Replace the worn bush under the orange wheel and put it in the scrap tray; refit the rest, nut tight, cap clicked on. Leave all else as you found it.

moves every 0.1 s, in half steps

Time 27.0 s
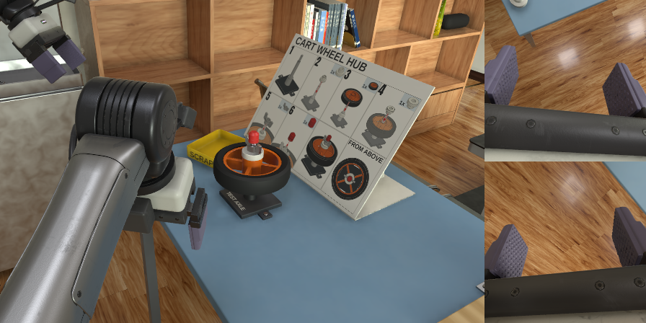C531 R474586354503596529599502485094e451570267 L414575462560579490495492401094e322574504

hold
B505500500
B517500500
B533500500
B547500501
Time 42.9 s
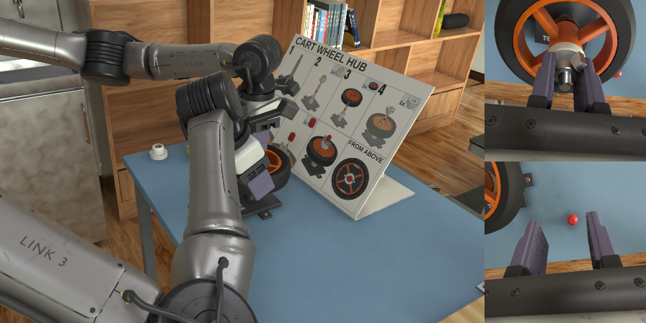C531 R507599400541588523549500413044e488584312 L507604440500600500549500413023e432570469

L498500500500502500540
L498500500500502500540
L498500500500500500540
L500500500500500500533
hold
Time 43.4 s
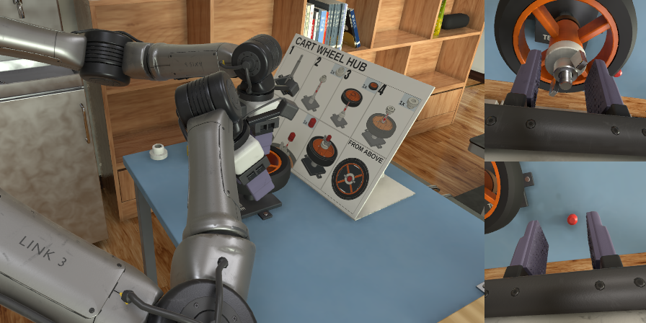C531 R507599400541588523549500413044e488584312 L507604440500600500549500413053e432570469

hold
hold
hold
L502500500
L510500505
L519500510
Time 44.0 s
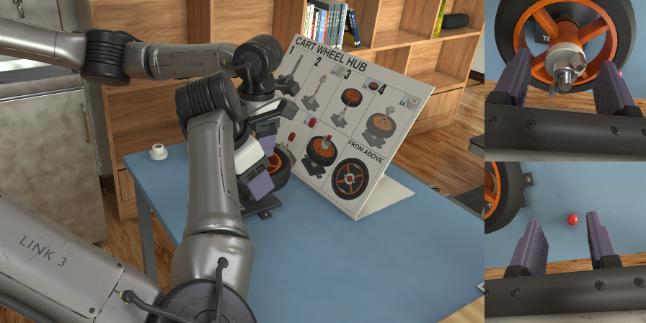C531 R507599400541588523549500413044e488584312 L508604440500600500549500413068e432570468

L526500521
L529500531
L517498546
L502498555
L484500555
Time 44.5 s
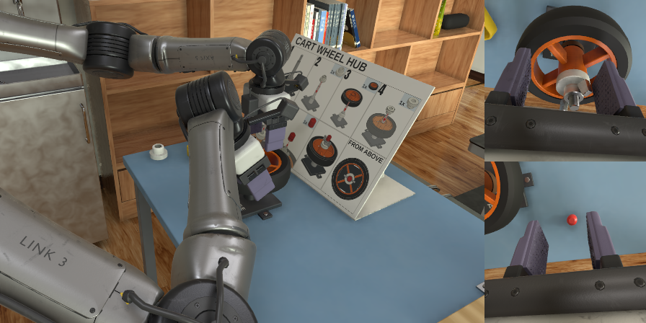C531 R507599400541588523549500413044e488584312 L512604449500600500549500413068e433566468

L473500545500500500500
L457500529
L442500514
L435502491
L433502471e463524540
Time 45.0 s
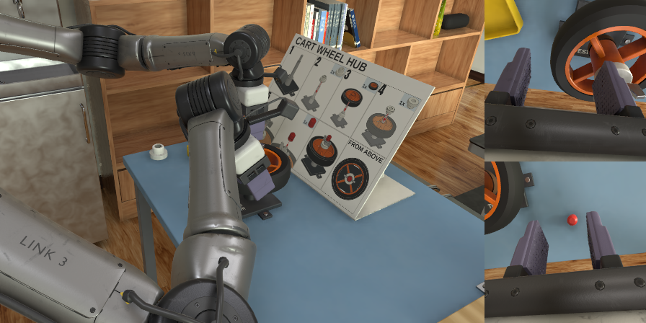C531 R507599400541588523549500413044e488584312 L501604455501600500549500413068e425571481

L445502454e479502530
L463500448e494488515
L490498447
L511498451
L534500463
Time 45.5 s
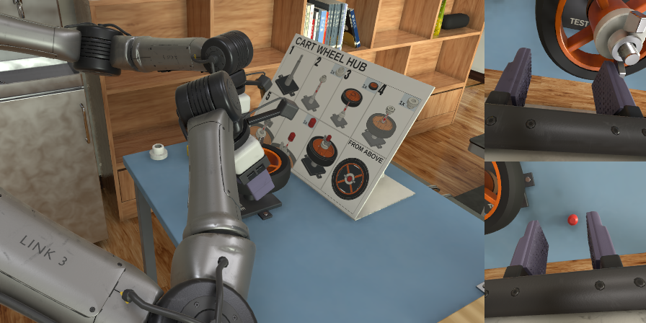C531 R507599400541588523549500413044e488584312 L493604444500600501549500413067e424571482

L553500480
L566500503
L568498524
L558498541
L544498553
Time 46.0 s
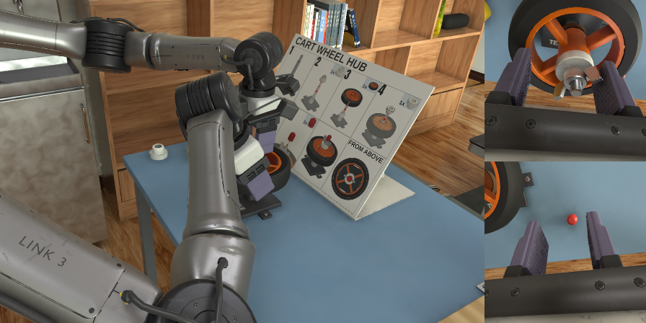C531 R507599400541588523549500413044e488584312 L509604445499600500549500413068e432564472

L518498554
L496498552
L471498541
L453500525
L437500503
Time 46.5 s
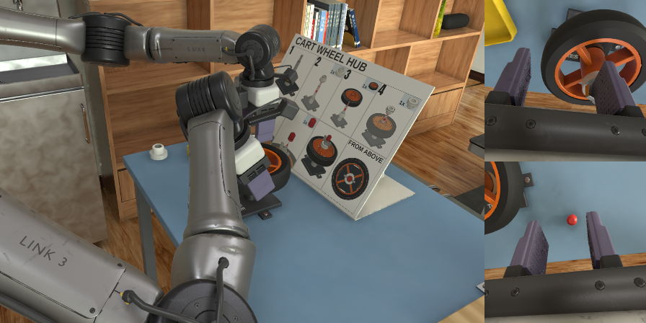C531 R507599400541588523549500413044e488584312 L507603455500600500549500413068e428564479

L431502484
L437502465
L449502450
L474500445
L498498445
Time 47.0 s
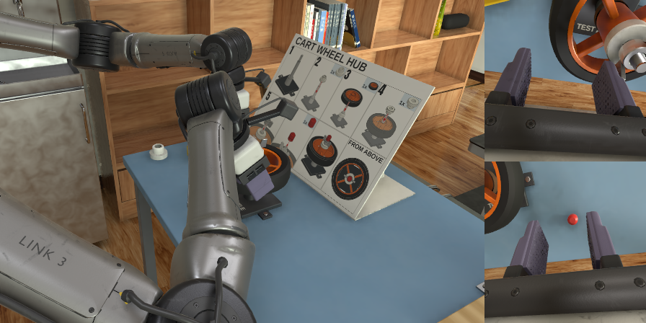C531 R507599400541588523549500413044e488584312 L493603447500600500549500413068e422570485

L523498456
L541500470
L557500490
L567500509
L565498531
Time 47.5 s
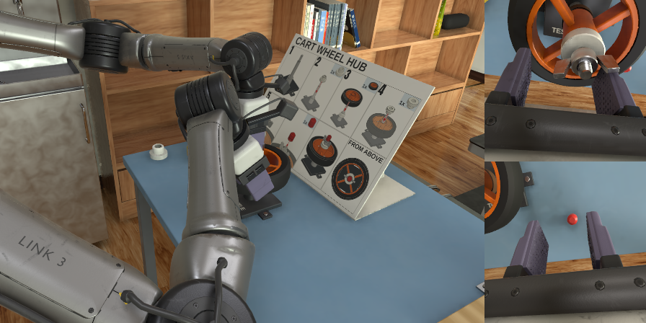C531 R506599400541588523549500413044e488584312 L504603441500600500549500413068e430566475

L555498546
L532498538
L512500517
hold
L500500500
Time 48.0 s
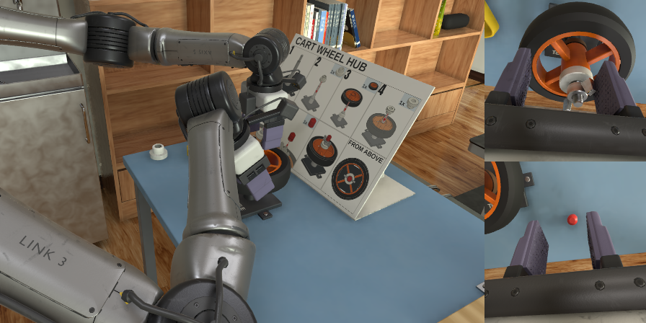C531 R507599400541588523549500413044e488584312 L511603448500600500549500413068e433562471

L500500502
L500500518
L498500538
L483500544e480512532
L464498536
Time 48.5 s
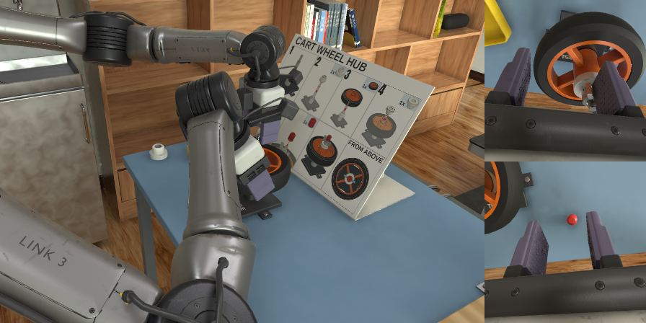C531 R507599400541588523549500413044e488584312 L510603453500600500549500413068e431562475

L444500516
L434500497
L434502475
L442500457
L460500445
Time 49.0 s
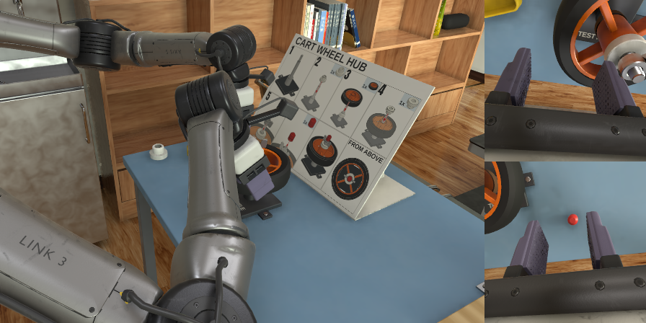C531 R507599400541588523549500413044e488584312 L494603450500600500549500413068e422569486

L482500444
L509500451e520486478
L530500461e531470471
L551498479e534472462
L563498497
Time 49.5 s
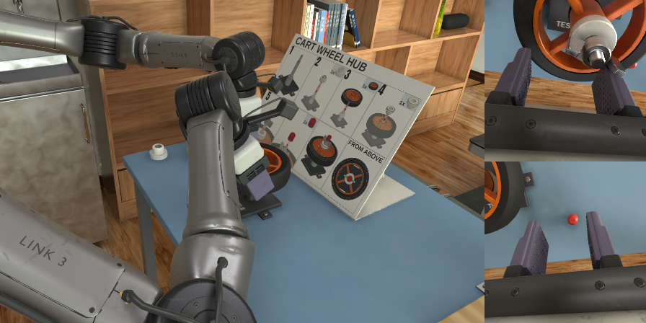C531 R507599400541588523549500413044e488584312 L498603441500600500549500413067e428566480

L566498519
L562498537
L546498553
L524498557
L498500552
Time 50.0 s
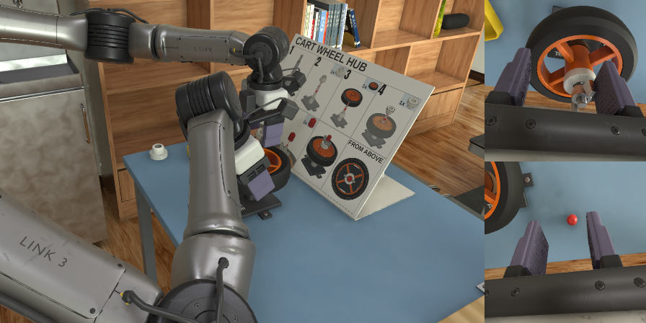C531 R507599400541588523549500413044e488584312 L511603451500600500549500413068e433560473

L477500544
L455500527
L439500509
L433500487
L435502467
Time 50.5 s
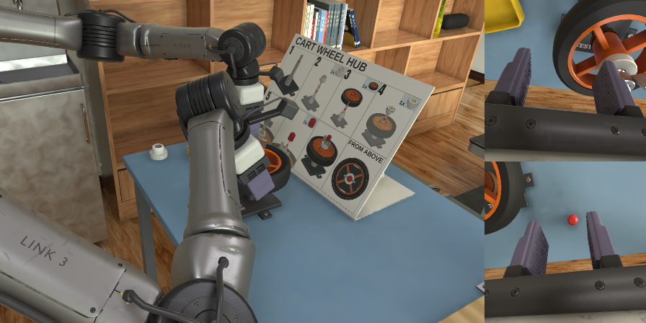C531 R507599400541588523549500413044e488584312 L499602454501600500549500413068e425564485

L449500452
L466500446
L494500447
L517500454
L540500468
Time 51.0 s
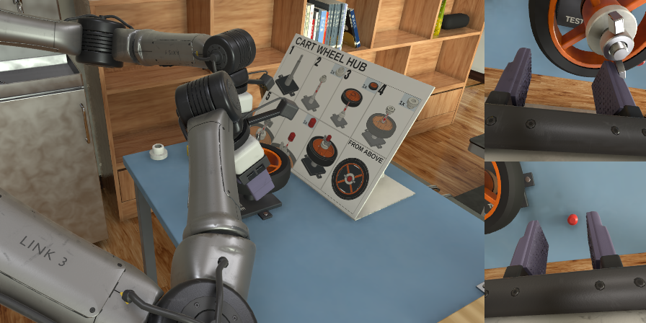C531 R507599400541588523549500413044e488584312 L495603442500600500549500413067e425567484

L556500484
L555498494
L545498495
L529500495
L517500496
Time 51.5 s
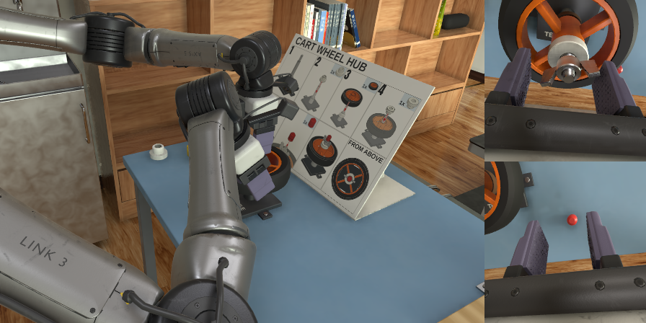C531 R507599400541588523549500413044e488584312 L506602440500600500549500413068e432563474

L508500499500488500500
L504500500500474500500
L500500500500456500500
L500500500500442500500
L500500500500442500500
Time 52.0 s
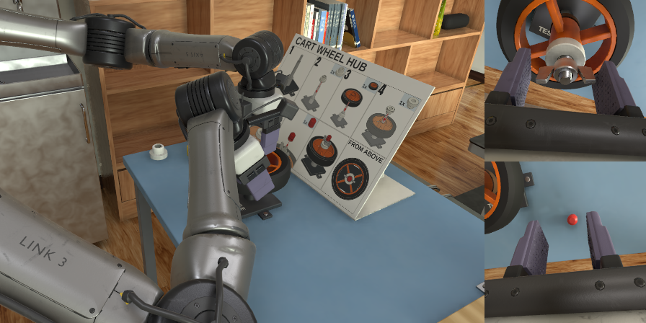C531 R507599400541588523549500413044e488584312 L507602440500600500576500435068e433563472

L500500500500454500500
L500500500500474500500
L500500500
hold
hold
L500500500500500498460
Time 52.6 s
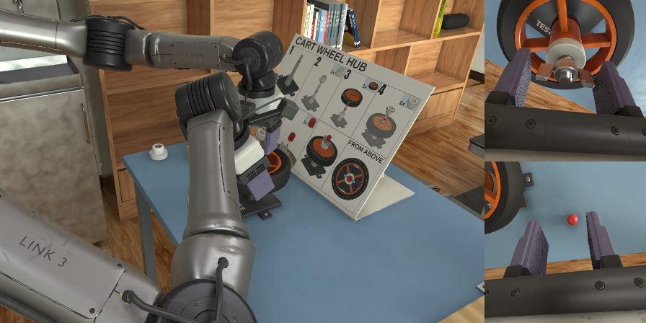C531 R507599400541588523549500413044e488584312 L507602440500600500585500448068e432564472

L500500500500500498460
L500500500500500500460
hold
L500500500500500500460
L500500500500500500490
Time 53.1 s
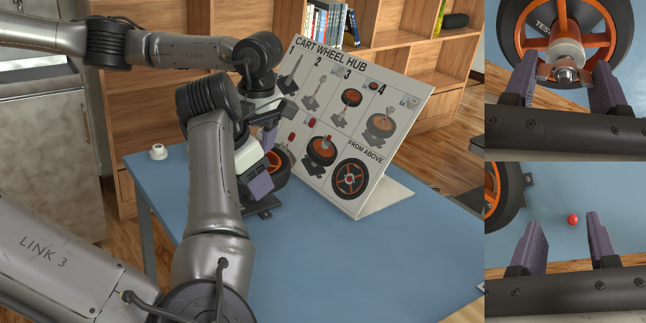C531 R507599400541588523549500413044e488584312 L507602440500600500585500448055e432564472

L500498500500500500490
L500492500500500500490
L500484500e502498498
L500472500e504492498
L500466500e504486500
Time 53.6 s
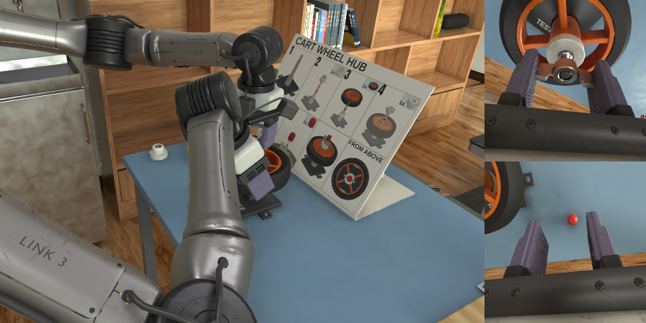C531 R507599400541588523549500413044e488584312 L507599440500600500585500448055e432563472

L500468500
L500478500
L500490500
hold
hold
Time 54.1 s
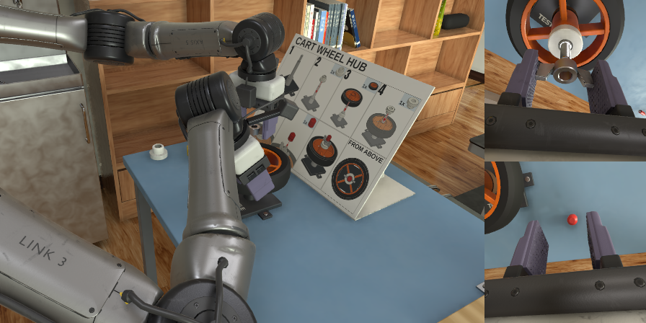C531 R507599400541588523549500413044e488584312 L507594440500600500585500448055e433561472

R503502508 L494494503500504500500
R508502519 L483490508500510500500
R514506538 L464500520500518500500
R520508555 L444514532500524500500e461514564
R524512573 L425532540500530502500e447514579
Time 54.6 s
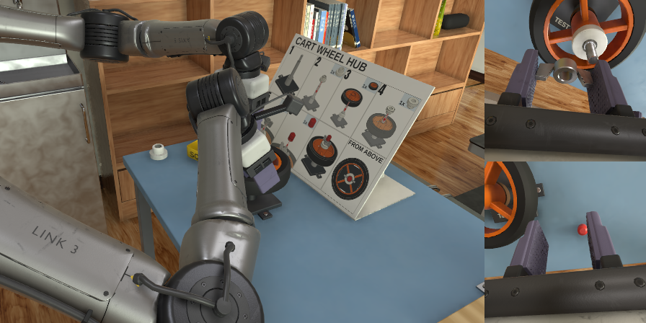C531 R510600407541588523549500413044e489585319 L500595443501600500579500438055e428562480

R529514584 L419542543500536502500
R528512579 L417554543500538502500
R525510565 L421560540500538500500
R517508544 L423564538500538500500
R509504527 L428568536500538502500
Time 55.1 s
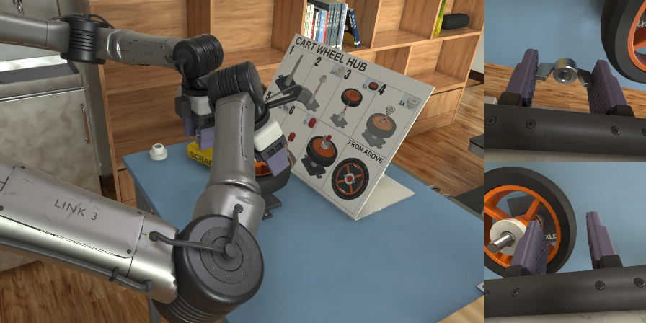C531 R516603425541589523549500413044e490584336 L480608454501600500554500416055e411570498

R505502511 L434576533500538502500
R502500502 L443580528500536500500
L457580522498532500500
L472574515500528500500
L487562509500518500500
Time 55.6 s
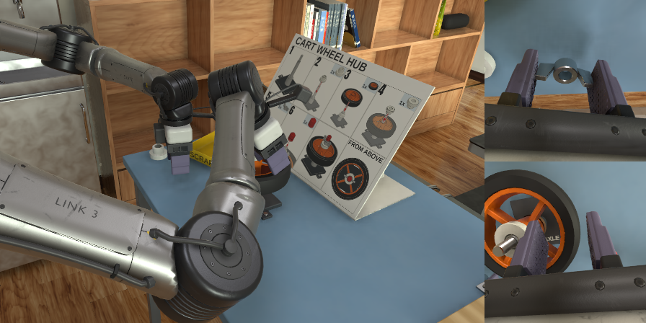C531 R516603426541588523549500413044e490584337 L466630461500600500524500403055e398577505

L498546502500508500500
L500530500
L502518500
L500508500
hold
hold
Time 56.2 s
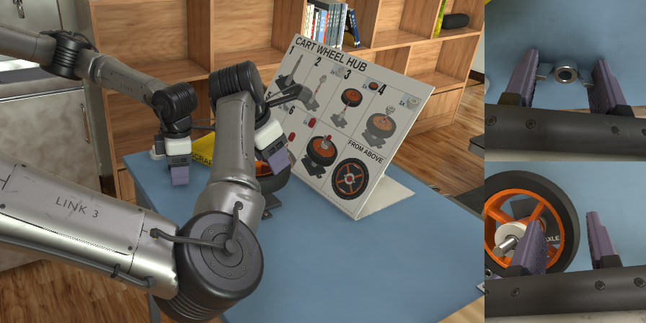C531 R516603426541588523549500413044e490584337 L466636461500600500523500403055e397580504

L500502500500500500500
L500502500500500500517
hold
hold
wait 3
R500502500 L500498500
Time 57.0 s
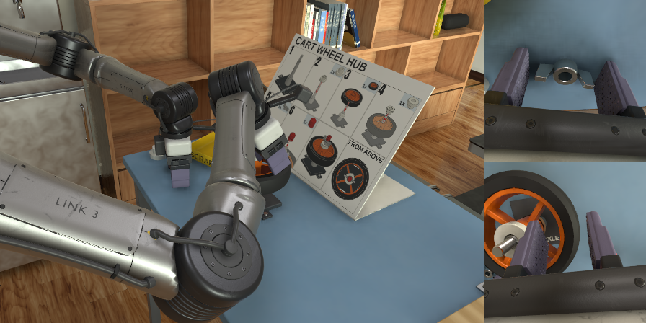C531 R516603426541588523549500413044e490584337 L466636461500600500523500403072e397580504

R500508500 L500488500
R500518500 L500478500
R500532500 L500468500500502498500
R500542500 L502460500501504494500
R500540500 L504456500504512484500
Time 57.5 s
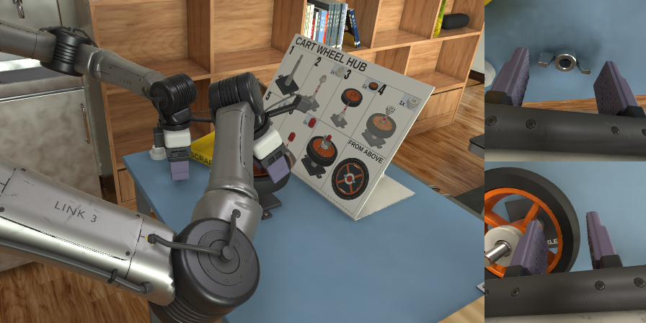C531 R516609426541588523549500413044e488587336 L466630461502600500521500402072e397578505

R500532500 L504454500505518474500
R500520500 L506454501505520470500
R500514500 L506452501503522470500
R500508500 L506452501501522470500
L506452499499522468500
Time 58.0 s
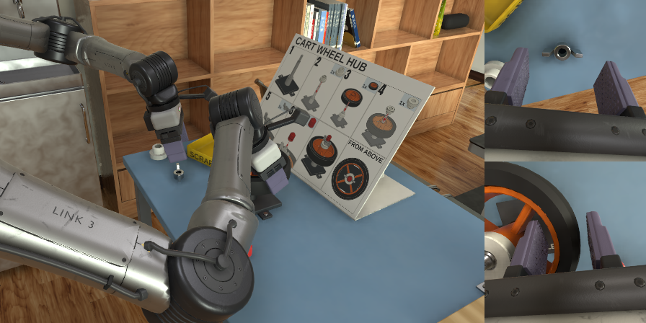C531 R517614426541588523549500413044e487589336 L468617461527596501504500400072e391573511

L506452499499522468500
L506454499499522470500
L506460499499516476500
L504472498498512482500
L502486500
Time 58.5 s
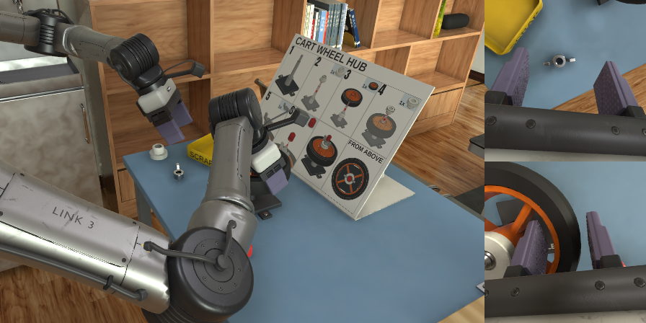C531 R516615426541588523549500413044e487589336 L469607460548587494487500401072e384571515

hold
hold
hold
R500500500500498500460 L500500500500500500482
R500500500500498500460
R500500500500500500460
